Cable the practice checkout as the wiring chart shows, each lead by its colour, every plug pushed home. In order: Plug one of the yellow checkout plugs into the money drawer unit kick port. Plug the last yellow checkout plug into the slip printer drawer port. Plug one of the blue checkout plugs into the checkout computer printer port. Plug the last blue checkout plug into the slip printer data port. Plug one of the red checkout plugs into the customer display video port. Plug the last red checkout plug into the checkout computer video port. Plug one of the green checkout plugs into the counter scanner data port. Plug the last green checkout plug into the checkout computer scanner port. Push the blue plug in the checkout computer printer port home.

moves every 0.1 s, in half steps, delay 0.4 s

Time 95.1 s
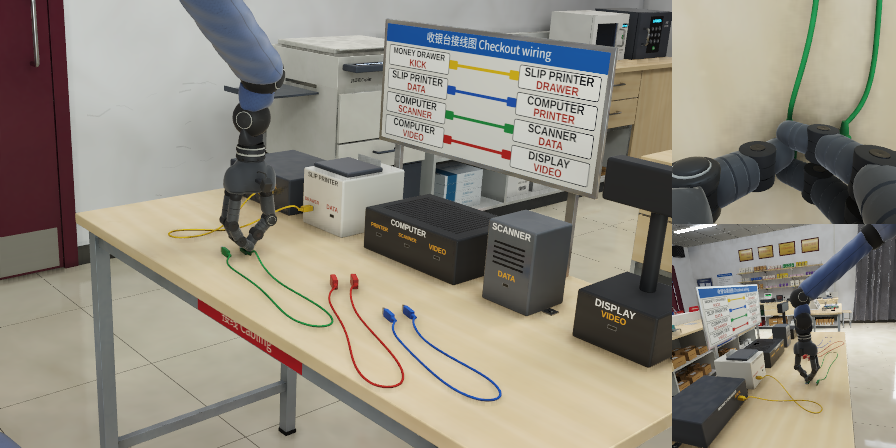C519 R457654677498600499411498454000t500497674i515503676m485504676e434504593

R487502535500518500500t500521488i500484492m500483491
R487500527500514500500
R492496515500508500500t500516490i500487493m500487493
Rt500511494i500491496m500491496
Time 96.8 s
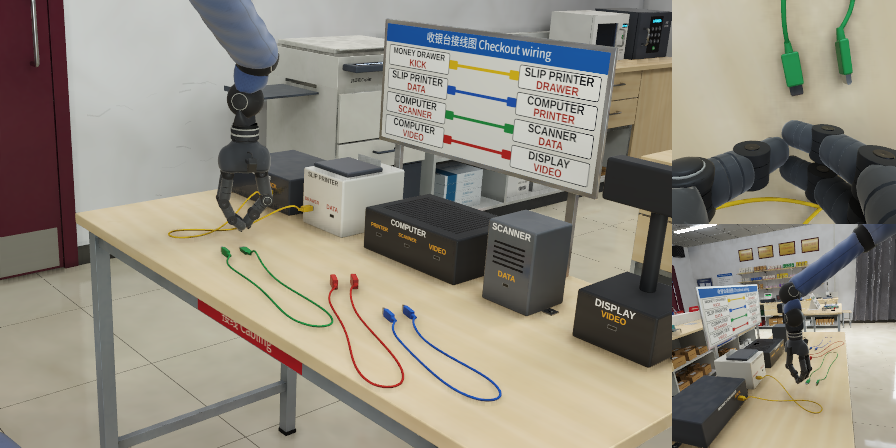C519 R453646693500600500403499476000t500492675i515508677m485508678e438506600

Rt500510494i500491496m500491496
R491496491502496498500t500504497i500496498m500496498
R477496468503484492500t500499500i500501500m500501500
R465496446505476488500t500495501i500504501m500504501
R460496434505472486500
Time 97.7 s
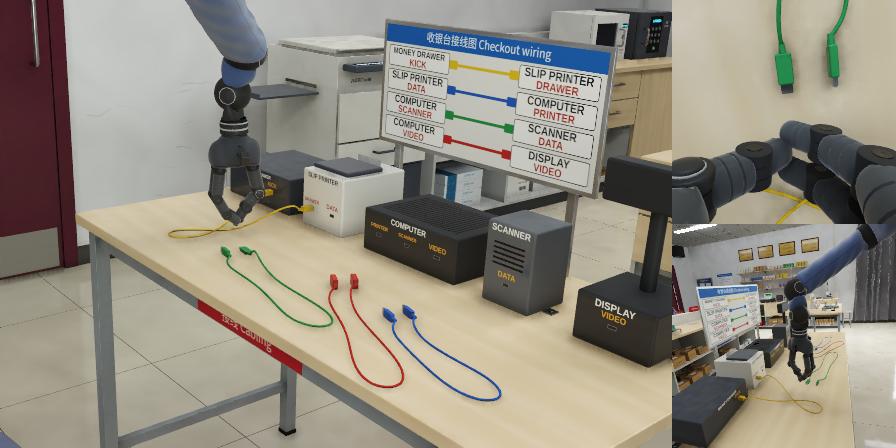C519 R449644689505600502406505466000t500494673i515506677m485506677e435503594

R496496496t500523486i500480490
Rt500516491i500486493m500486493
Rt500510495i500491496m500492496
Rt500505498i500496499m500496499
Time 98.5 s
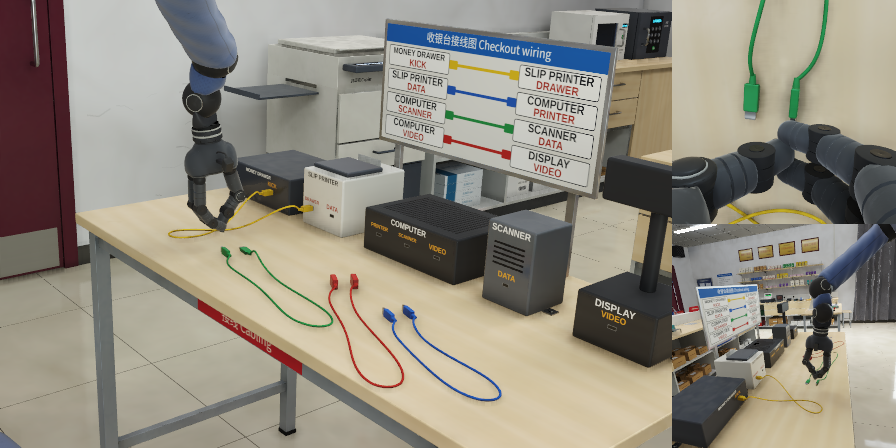C519 R442644677512599508416514448000t500496673i515504676m485504676e426498579

R503528466512504483500
R502526478507502489500t500509496i500492497m500493497
R501522490t500521490i500483492m500483492
R498514498t500526484i500478488m500478488
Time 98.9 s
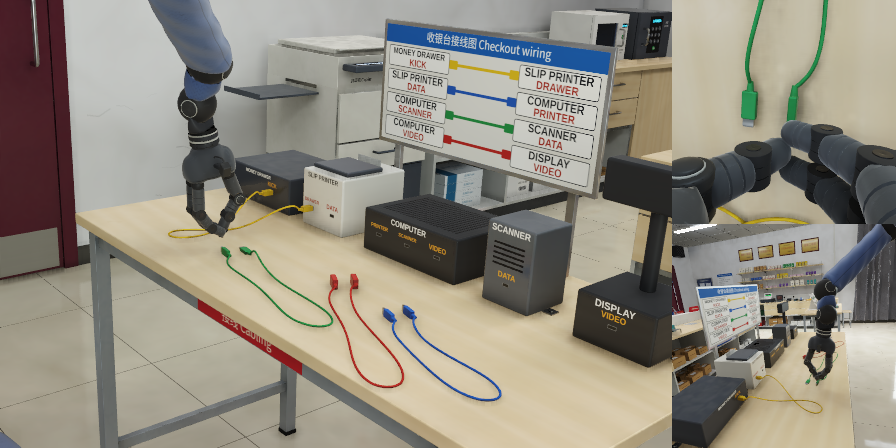C519 R443646674517598511416520449000t500493674i515508678m485508678e424497576

R498508500500500498500t500519488i500484491m500483491
R496504500t500517490i500485492m500485492
R496506498t500521487i500481490m500481490
Rt500522487
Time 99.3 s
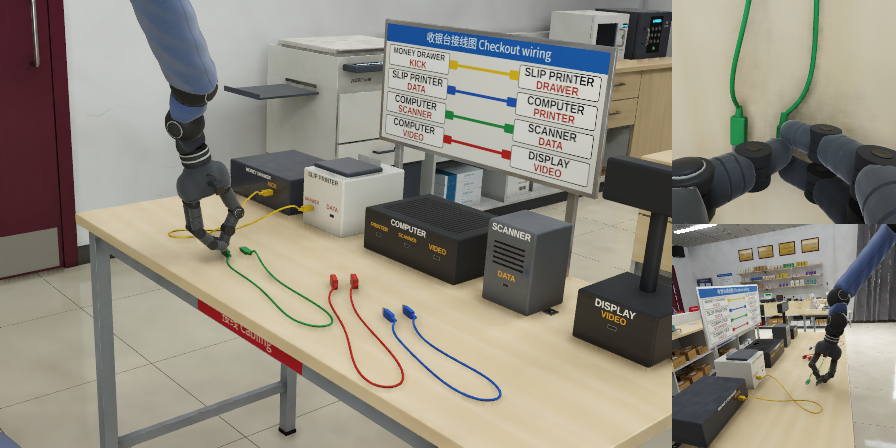C519 R444652669525596515417529452000t500495673i515505677m485506677e422496573

hold
Rm500481490
Ri500480490
Rt500523487
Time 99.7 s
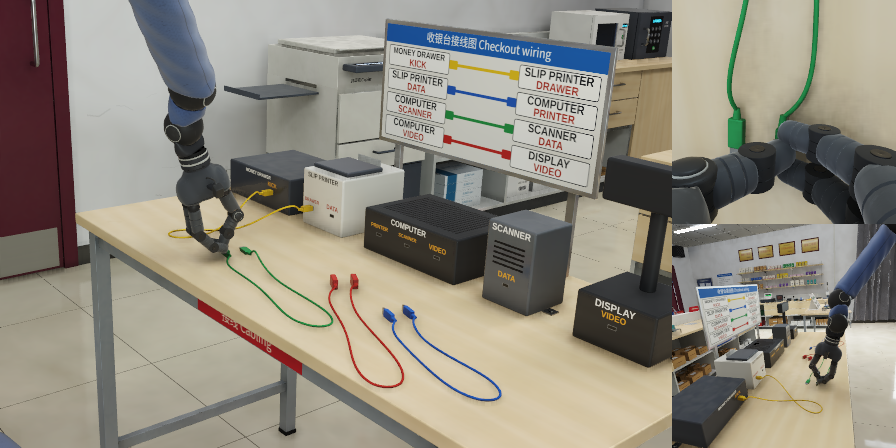C519 R444653669526595515418530452000t500497672i515504676m485505676e422496573

R500506500m500480490
R504504502
R506506505i500479489
R510506505t500523487
R511508507498500504500
R511510507495500508500t500521488i500481490m500481490
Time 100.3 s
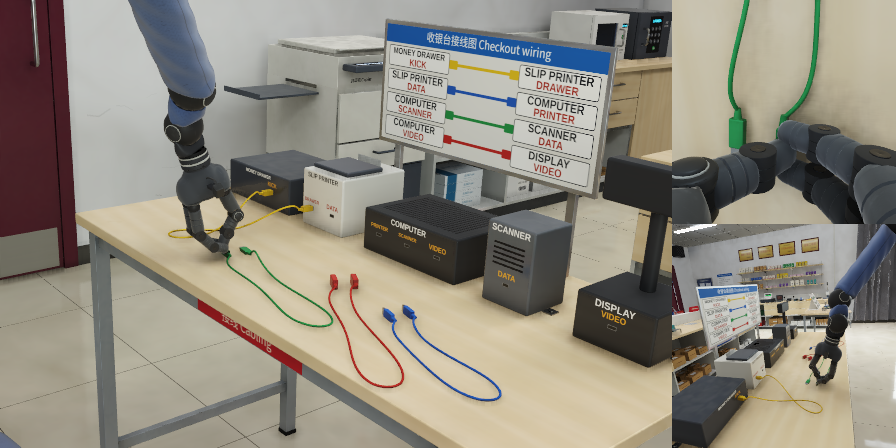C519 R444653670526595515418530452000t500498672i515505676m485505676e422496573

R509514507493500513500t500519490i500483492m500484492
R508514505490500519500t500516492i500486494m500487494
R504514502486500525500t500514494i500489496m500490496
R502508500486500525500t500514493i500489495m500489495
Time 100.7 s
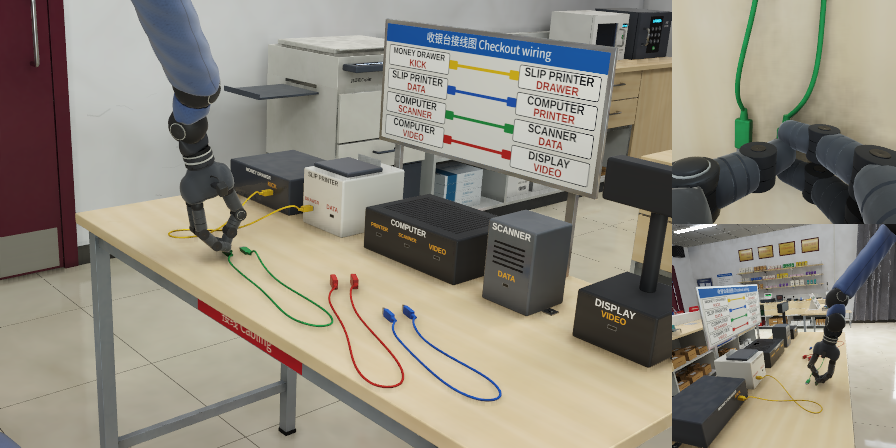C519 R446652671524596514417528452000t500497673i515504676m485504676e422497574

R502508502486500523500
R502508500486500523500t500512494i500490495m500490495e531516551
R500508500488500515500t500514493i500489495m500489495
Rt500515492i500488494m500488494
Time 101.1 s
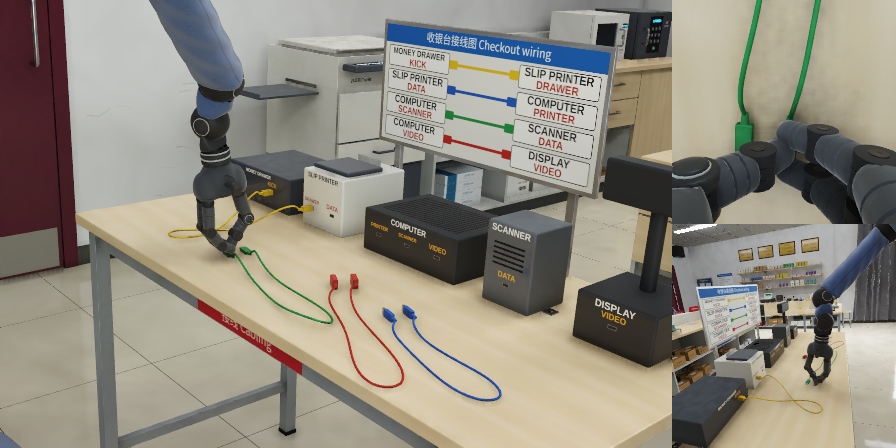C519 R448654672511599507414513450000t500497674i515504676m485504676e426500579

R496508498498500502500t500517491i500486494m500486494
Rt500518490i500486493m500486493
Rm500485493
R494508497t500511494i500491496m500491496
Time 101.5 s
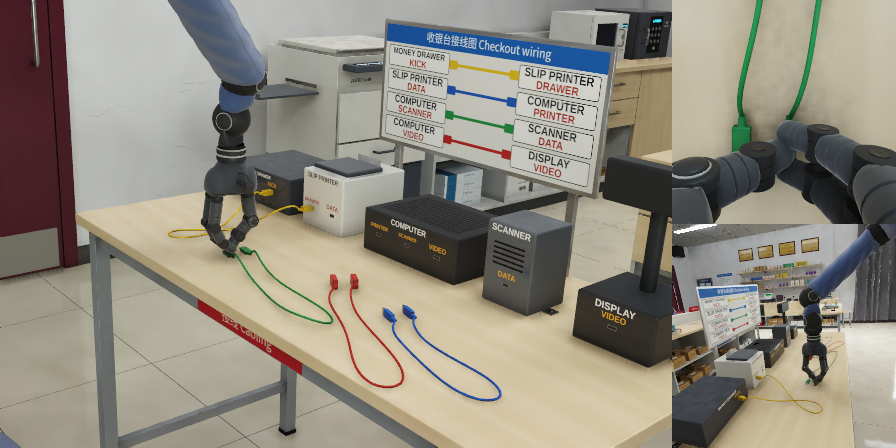C519 R448654672499600500414499450000t500497674i515504676m485504676e431502587

Rt500497500i500504500m500503500
R494508495t500485503i500513502m500513502
R492508495t500484503i500514502m500514502
Ri500513503
Ri500514504m500514504
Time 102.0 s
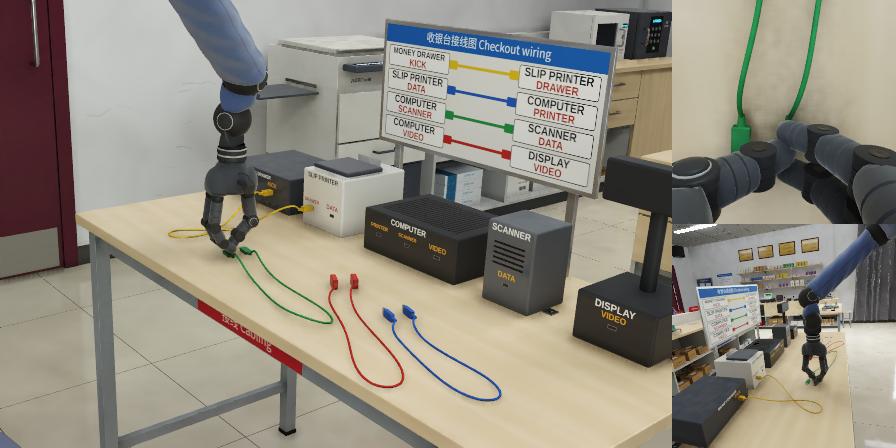C519 R448654672498600500414498449000t500497674i515503676m485504676e431502587

R492504495i500514505m500514505
R492506495i500515505m500514505
R494508497i500515505m500514505
R498506502i500503501m500502500
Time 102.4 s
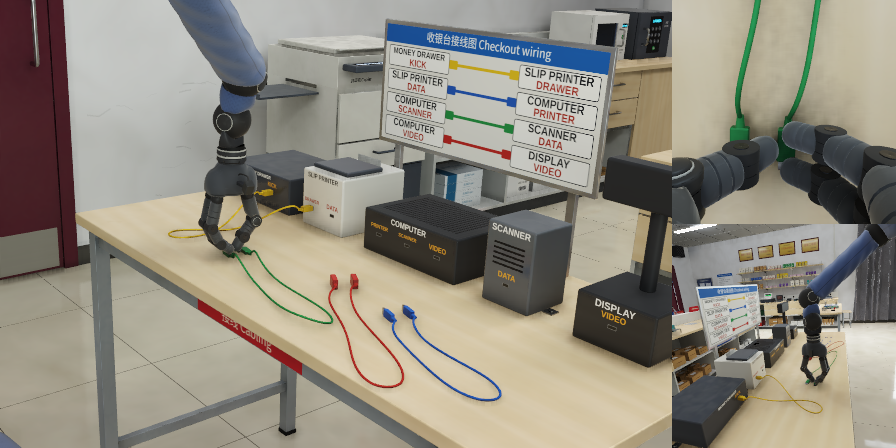C519 R448654672498600500414498449004t500482676i515509674m485509675e431502587

Ri500498500m500498499
R496502500t500502500i500497499m500496499
Rt500506498i500493498m500493498
R496502500t500510496i500490497m500491497
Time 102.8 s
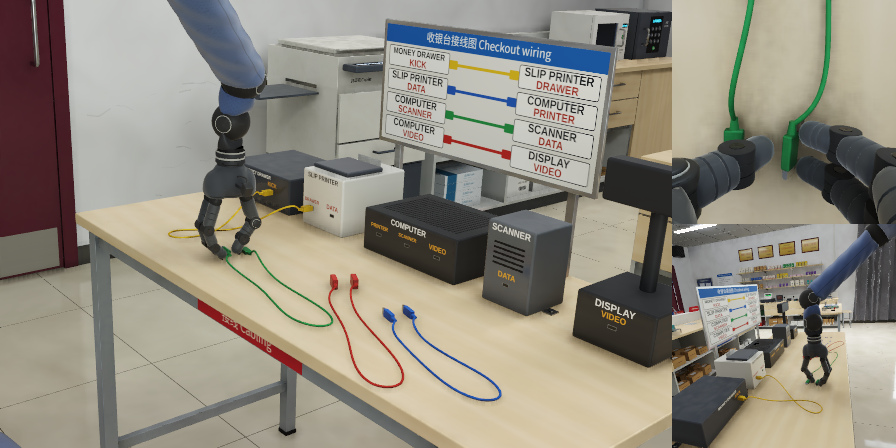C519 R447655671498600499414498449019t500481676i515522679m485522679e431502587

Rt500499501i500498500m500499500
Rt500495502
Rt500495502
Rt500501500i500499500m500498500
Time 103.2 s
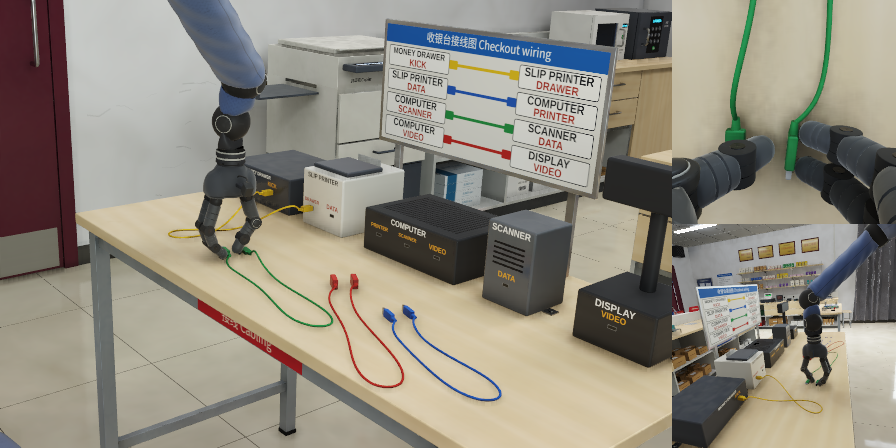C519 R448655671498600499414498450015t500482676i515520678m485519678e431502588

Rt500505498i500496498m500495498
Rt500507498i500494498m500493498
hold
hold
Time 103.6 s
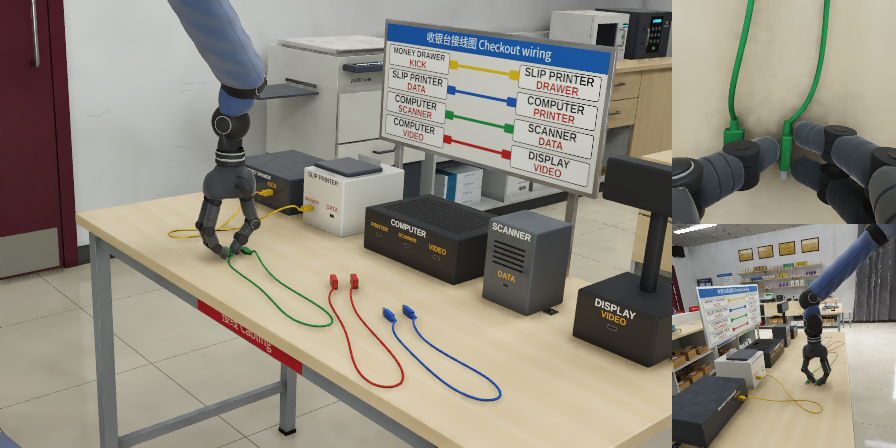C519 R447656671498600499414498449010t500485675i515516677m485517678e431502588

hold
R486492497500510500500i500495499
R475486493500518500500
R463488490502524498500t500506498
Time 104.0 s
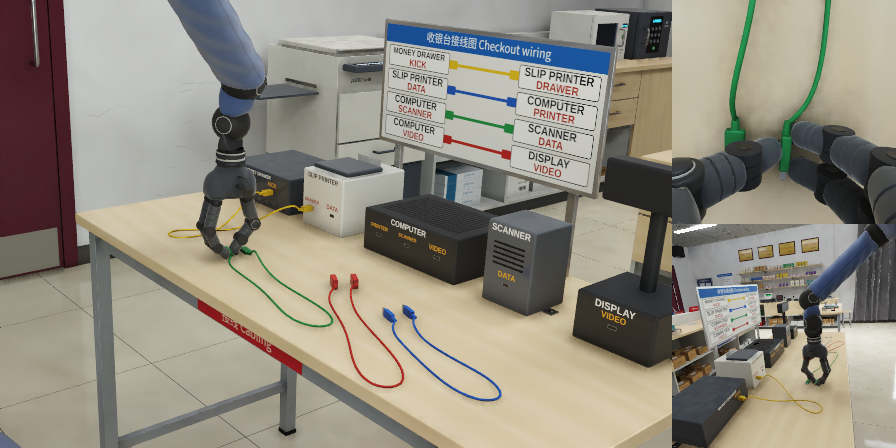C519 R448656671498600499414498449005t500487674i515514677m485514677e431502588

R457494490502526498500
R463500490500524498500
R475504493500518498500i500495498m500494498
R486504497
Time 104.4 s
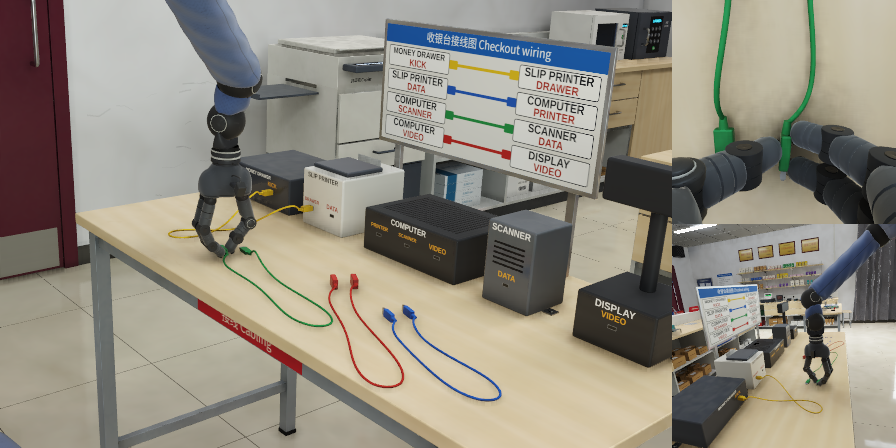C519 R444654670499600500410499457005t500487675i515514677m485514677e431502586

hold
hold
R498496500500502500500t500505499i500496499m500496499
Rt500502500i500499500m500499500
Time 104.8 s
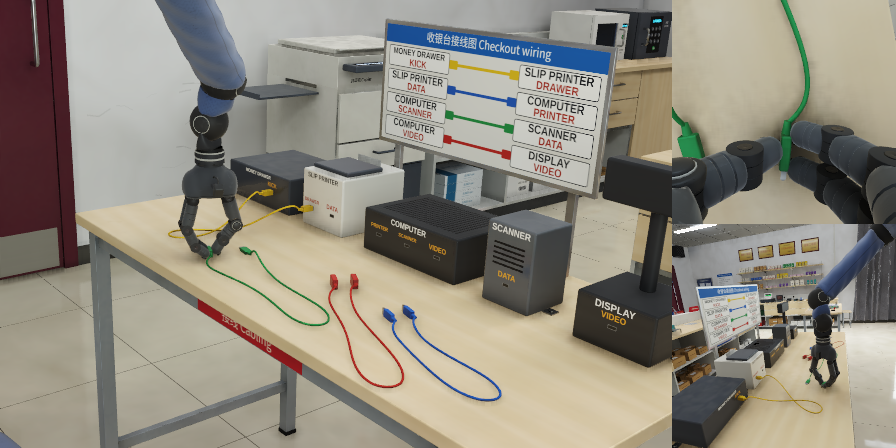C519 R438655669500600500404500471004t500487675i515514677m485514677e429501583

Rt500499500i500501500m500501500
Rt500498500i500502500m500502500
Rt500498499
Ri500502500
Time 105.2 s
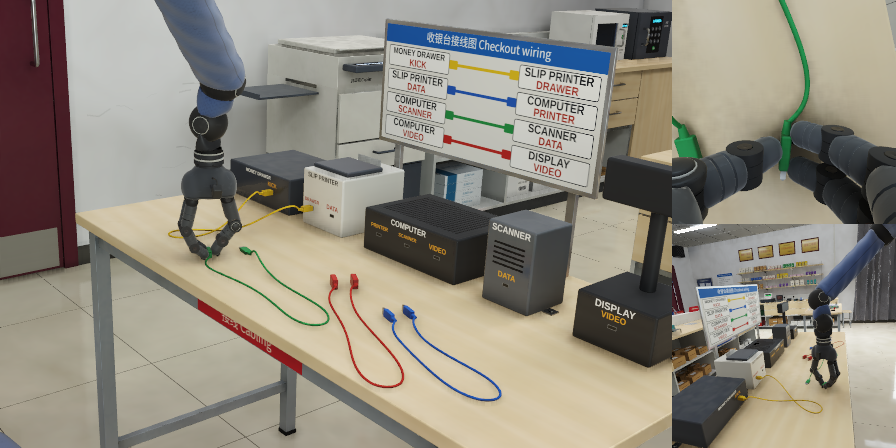C519 R438655669500600500404500472005t500487675i515514677m485514677e429501583

Ri500501500
hold
hold
R498486500
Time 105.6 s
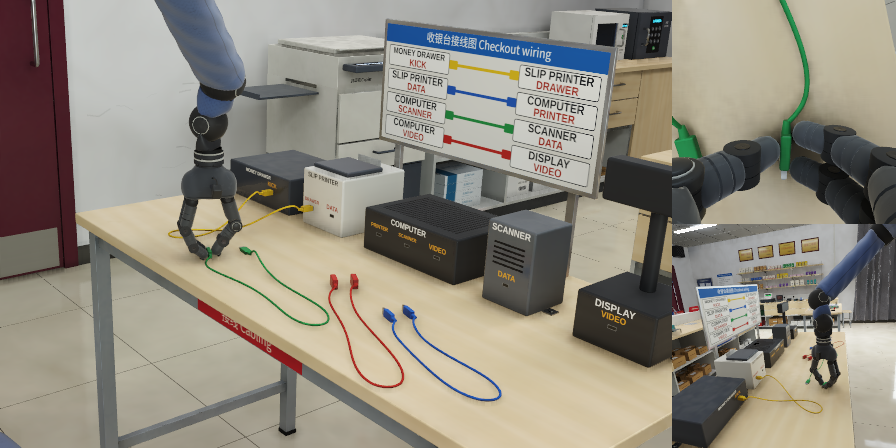C519 R438655669500600500404500472009t500485675i515516678m485516678e429501583

R496472502500500498500
R493458511503500492500t500499501
R488452521504500484500t500497501i500501500m500501500
R485456527506500480500t500497501m500502500
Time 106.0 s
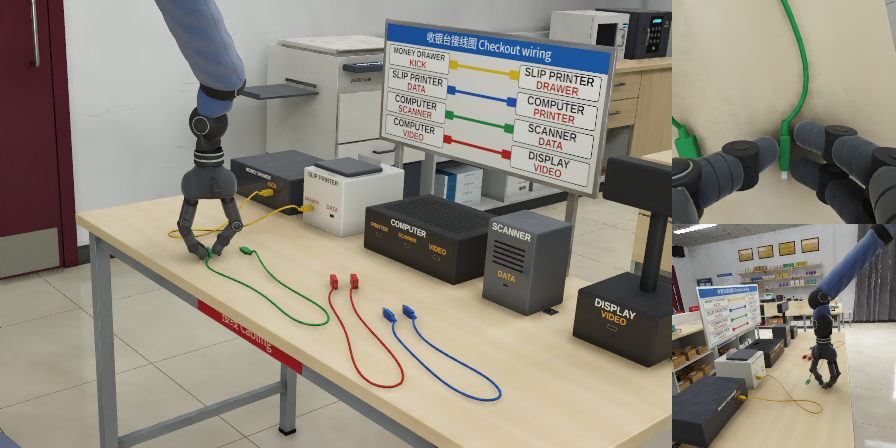C519 R438655669500600500404500472010t500485675i515517678m485516678e429501583

R485466529506500482500t500497501
R490480521503500488500
Rt500498501
Ri500501500
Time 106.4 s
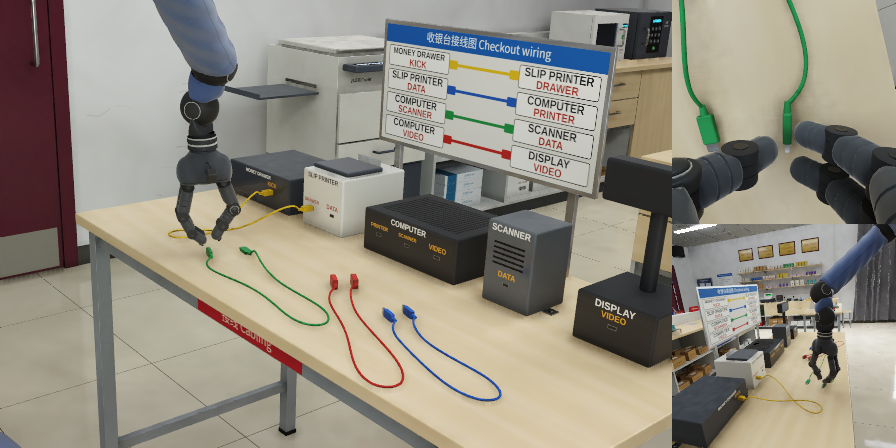C519 R437647672508600503404508472012t500483676i515517678m485516678e427499580

hold
Rt500504500i500497500m500497500
Rt500505500i500496500m500496500
Rt500505500
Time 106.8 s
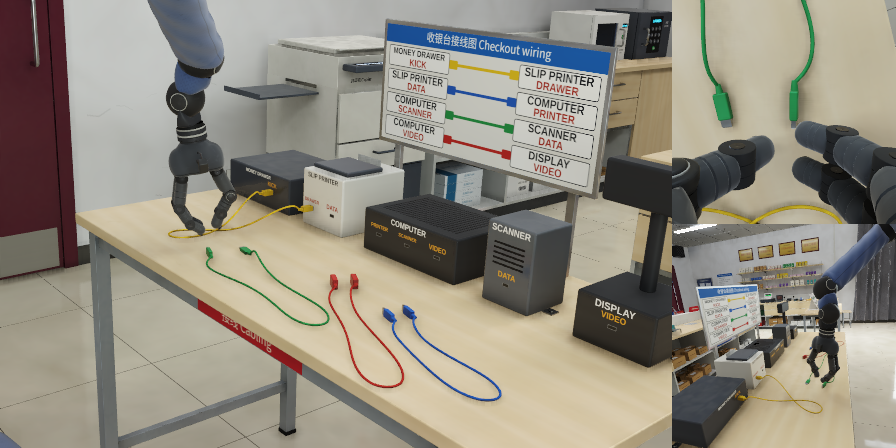C519 R436644675515599505405515473015t500481676i515518678m485518678e426498579

Rt500505500i500496500m500496500
Rt500505500i500496500m500496500
Rt500505500i500496500m500496500
Rt500505500i500496500m500496500
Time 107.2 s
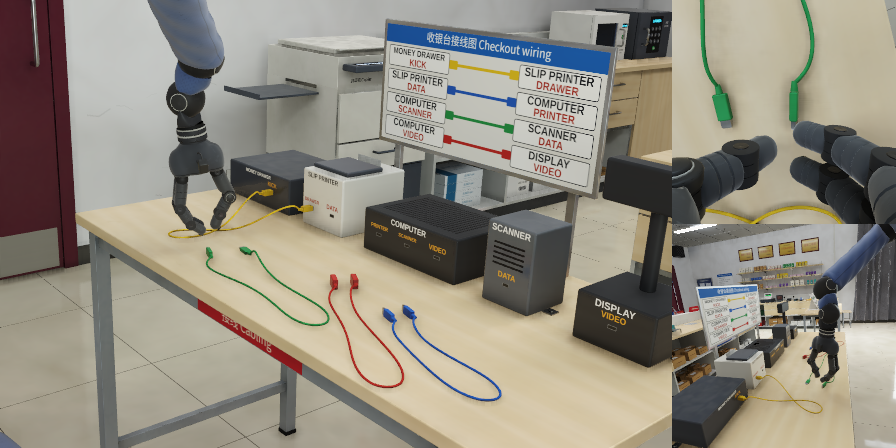C519 R436644675515599505405515473009t500484677i515516678m485515678e426498579

Rt500503500i500496500m500496500
Ri500496500m500496500
Rt500507497i500495498m500495498
Rt500517491i500488494m500488494
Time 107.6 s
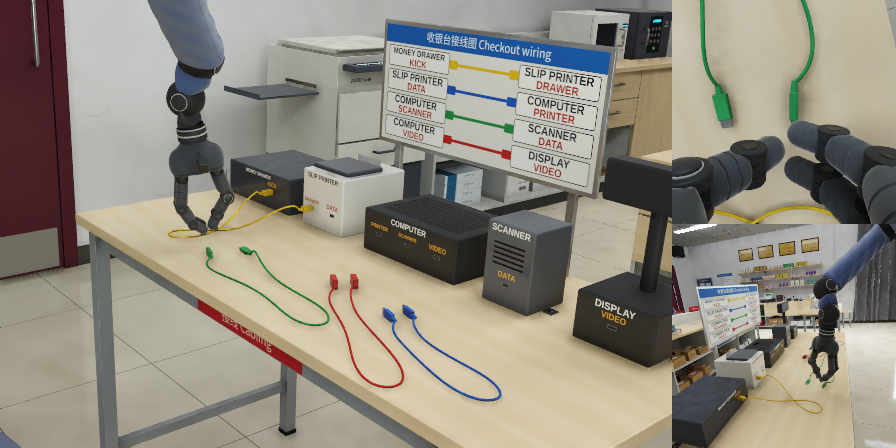C519 R436644675515599505405515473000t500490677i515511678m485511678e426498579

Rt500526485i500481490m500481490
Rt500520489i500484493m500484493
R498500498t500513493i500490496m500489496
R498510484503496492500t500507496i500495498m500495498
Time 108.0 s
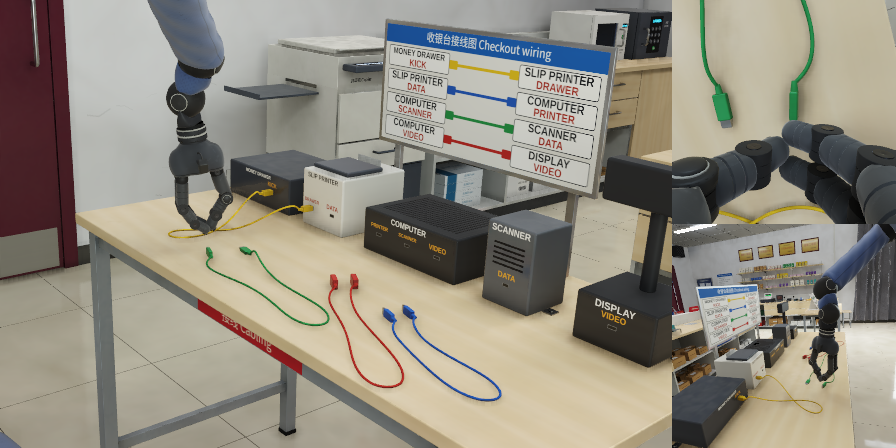C519 R436644675515599505405515473000t500494676i515507677m485507677e426498579

R495520469506492484500t500501499i500499500m500499500
R494526463506492480500t500497501i500503501m500502501
R493528467506494482500m500502501
R496524482503496488500t500499500
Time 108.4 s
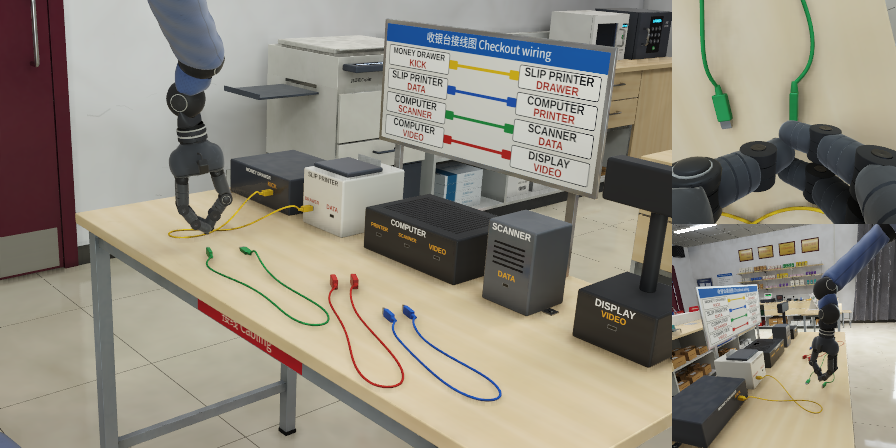C519 R436644675515599505405516472000t500497675i515506676m485505677e426498579

R497520490i500501500
R498514498m500501500
R496508500
R496504500t500504499i500497499m500498499
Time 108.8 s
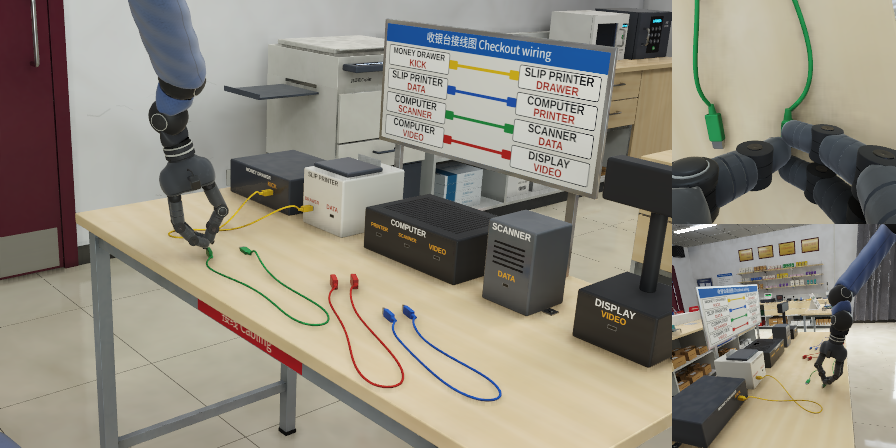C519 R435650668526596509409528468000t500494675i515508677m485507677e423497574

R496506500
Rt500505499
Rt500506499i500497499m500497499
Rt500507498i500496499m500496499
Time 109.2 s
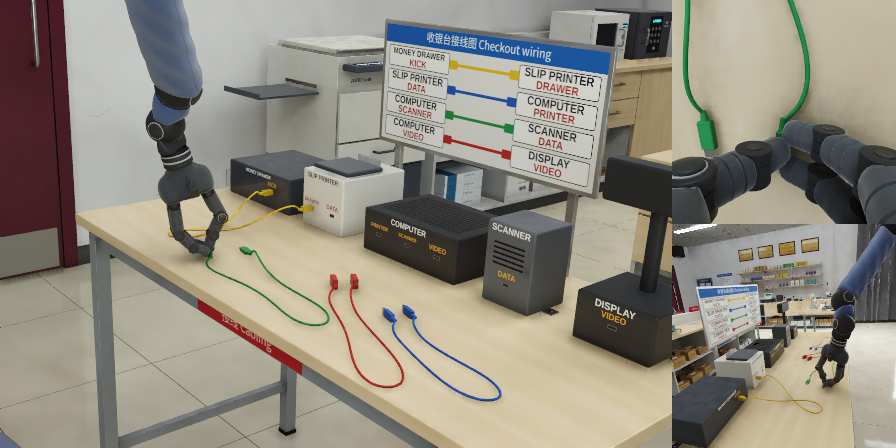C519 R436653668527596509410529468000t500493675i515508677m485507677e423498574

Rm500495498
R496506500t500507497i500495498
R500506500t500508496i500494497m500494497
R504504502t500509496
R508504503i500493497m500493497
R510506505t500507498i500495498m500494498
R510508505499500506500t500502499i500497499m500497499
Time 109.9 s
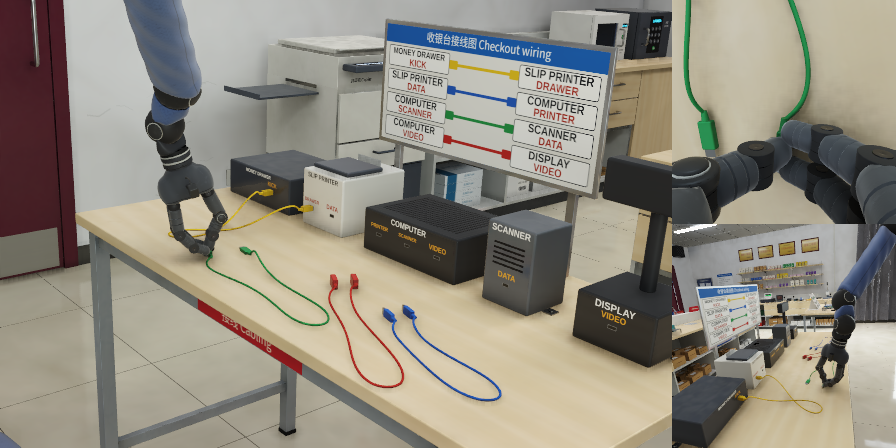C519 R436653668528596510410529468000t500495675i515507677m485507677e422498574

R512508505497500512500i500498500m500498500
R514510505494500516500
R512512505492500519500
R512514505490500523500
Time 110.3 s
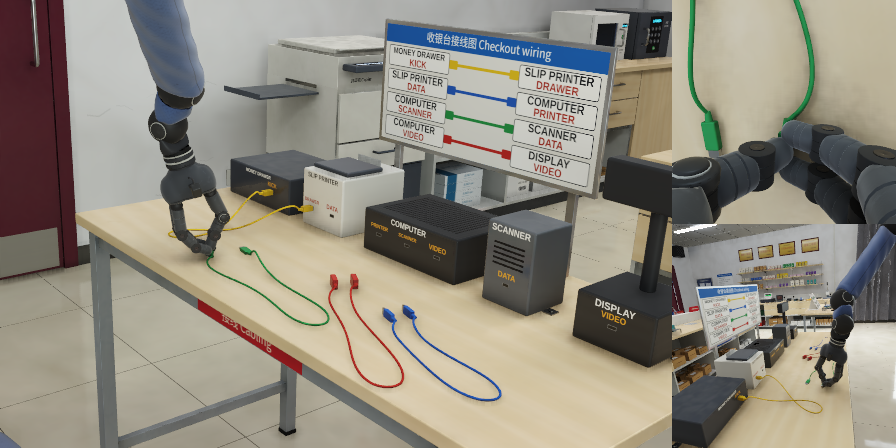C519 R437653668527596510410528468000t500496675i515507677m485507677e423498574

R512514505490500523500
R510516505490500523500
R508516503492500521500
R506516503495502514500
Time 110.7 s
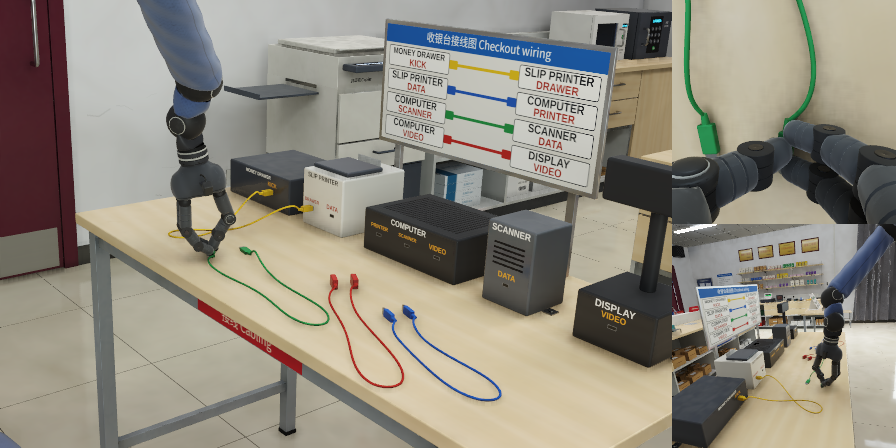C519 R439653669514599506407516467000t500495675i515509678m485508678e425499577

Re512504519
hold
R498514500
hold
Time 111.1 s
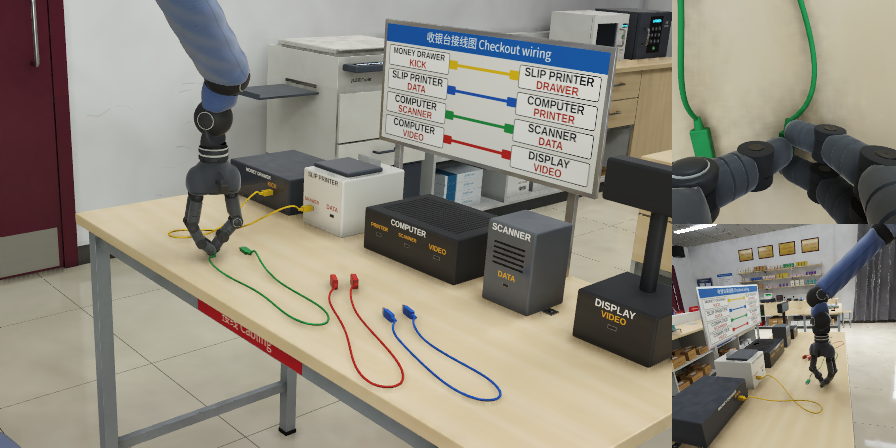C519 R440653669498600500406498466000t500495674i515510678m485509678e428501583

hold
R498504500
R498494500
R493476507
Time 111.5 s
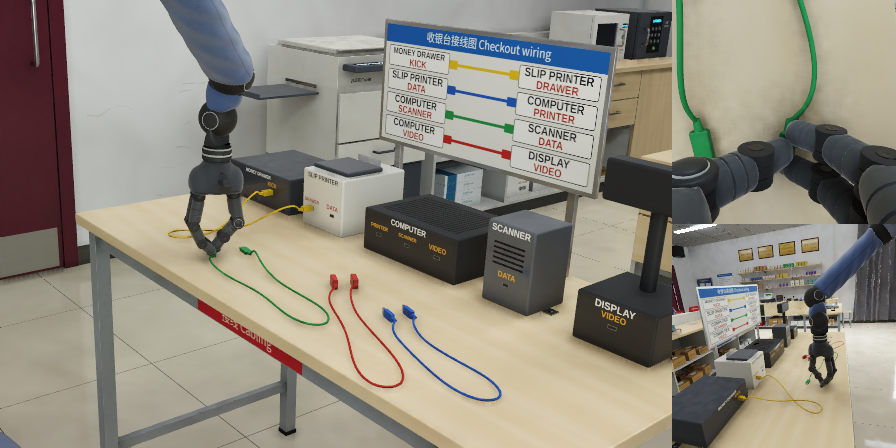C519 R440653669497600500406497467000t500496674i515511678m485510678e430501584

R488460517500500496500
R486456525501500494500i500497498m500497498
R485464527t500503499i500496498m500496498
R490480519t500504499
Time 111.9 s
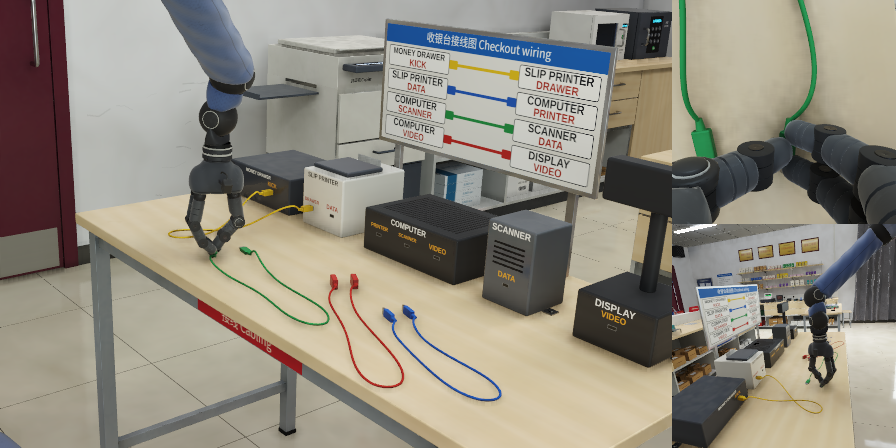C519 R440652669497600499406497467000t500495675i515509678m485509678e429501584

Rt500504498i500495498m500495498
Rt500505498
Rt500505498i500494498m500494498
R496500498502498496500t500500501i500498499m500498499
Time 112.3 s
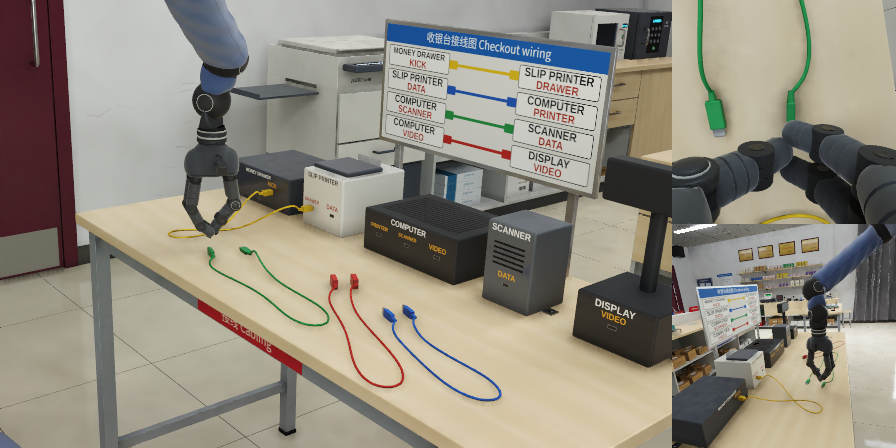C519 R438645675500600500406500467000t500495675i515508678m485508678e429499584

R491506487506496484500t500499501i500499500m500499500
R486512475511494473500
R485518470513492467500t500499500i500499500
R487520471513492467500
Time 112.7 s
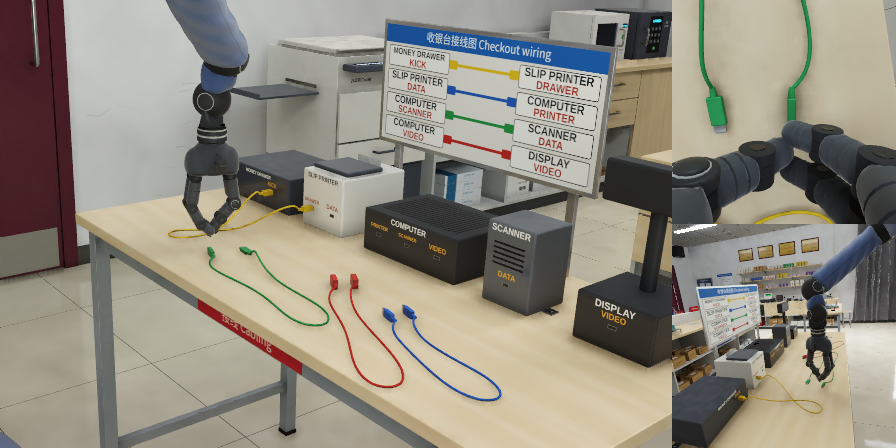C519 R438645675500600500406500467000t500496675i515507678m485507678e430500584

R490522479510494475500
R493524487508496485500i500499499
R496518496
R496510500
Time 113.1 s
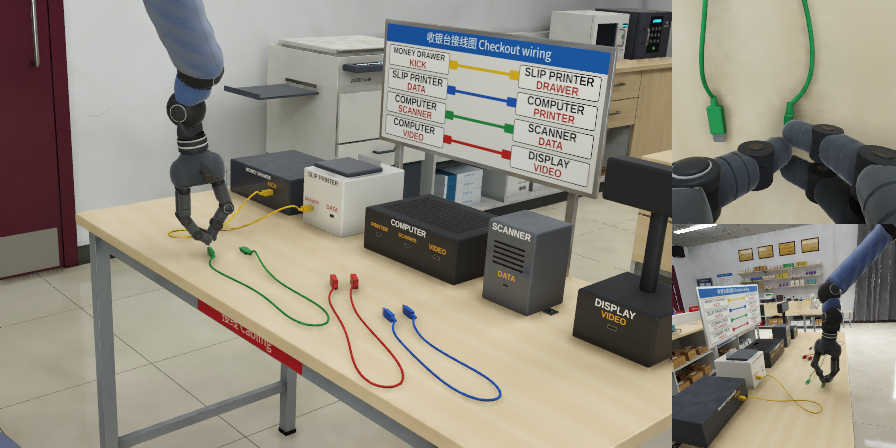C519 R437648670518598507409519462000t500494676i515508678m485508678e425498577

R498508500t500505498i500495498m500495498
R498510500t500515493i500487494m500487494
Rt500516492i500487494
R496510498i500488494m500488494
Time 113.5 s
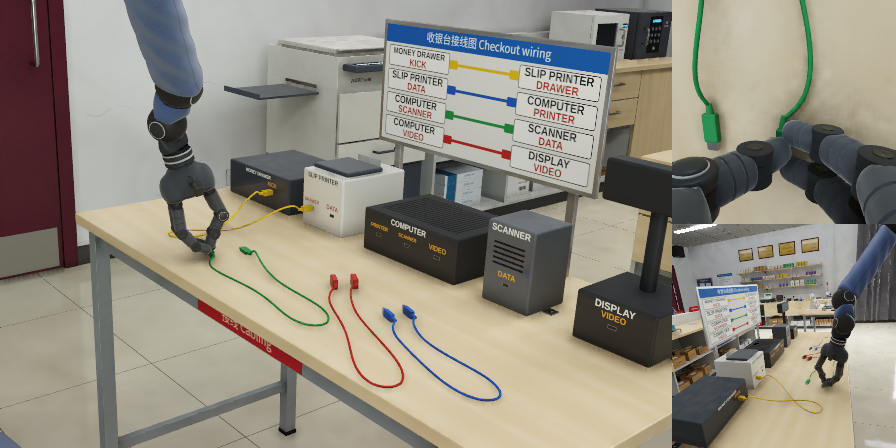C519 R436652668527596511413529461000t500494675i515508678m485508678e422497573

Rt500516492i500488494m500488494
Rt500518492m500487494
Rt500518491i500487494
R500508500t500519490m500487493
R506506503i500486493m500486493
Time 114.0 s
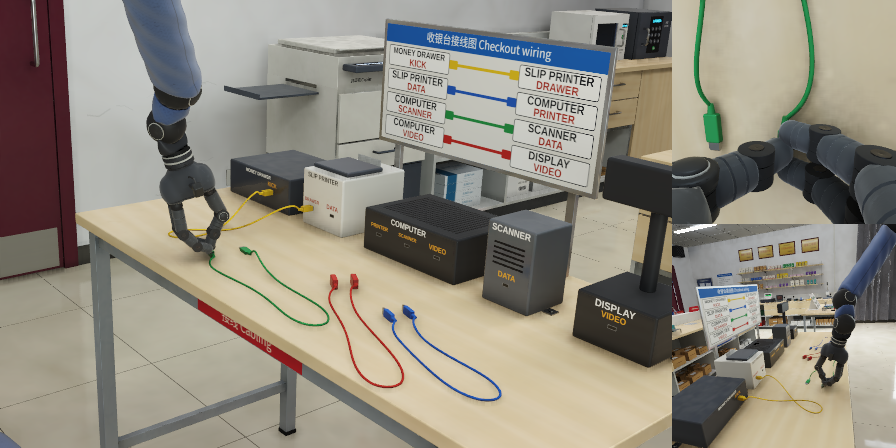C519 R437653668528595512413530462000t500495674i515505677m485505677e422497573

R510506505t500519490i500485493
R514508505t500520489m500485492
R512510505t500517492i500487494m500487494
R510512505500500502500t500513494i500490496m500490496
R508510505497500512500t500512494i500492496m500492496
